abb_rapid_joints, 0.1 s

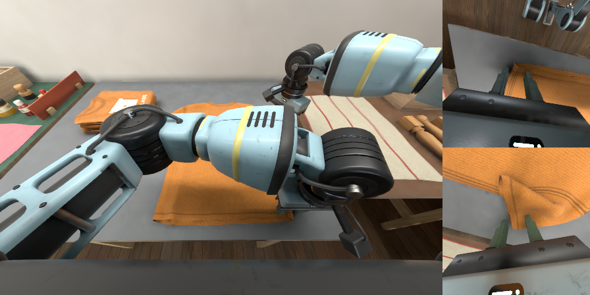R joints 136 29 -112 75 -75 78 -82, 623 -210 23, 0 0 -100, 83 56 0, 36. L joints 117 -15 -86 93 -96 96 -72, 323 -164 20, -1 0 -100, 0 100 0, 34. Torso joints 300. Base. Head 0 52. Camera 222 0 393, 62 0 -79, 0 -100 0
T_ROB_R: MoveAbsJ [136.4,29.5,-112.1,75.4,-74.9,77.7,-81.7], vmax, fine, tool0;
T_ROB_R: g_MoveTo 36.1;
T_ROB_L: MoveAbsJ [116.9,-15.4,-86.0,93.4,-95.8,96.2,-71.6], vmax, fine, tool0;
T_ROB_L: g_MoveTo 33.5;
Set_torso [299.9];
Set_base [0.0,0.0,0.0];
Set_head [0.0,52.0];

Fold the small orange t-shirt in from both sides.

T_ROB_R: MoveAbsJ [136.2,29.5,-112.1,75.4,-75.0,77.6,-81.7], vmax, fine, tool0;
T_ROB_L: MoveAbsJ [116.8,-15.4,-86.1,93.4,-95.9,96.1,-71.6], vmax, fine, tool0;
Set_head [0.0,51.9];
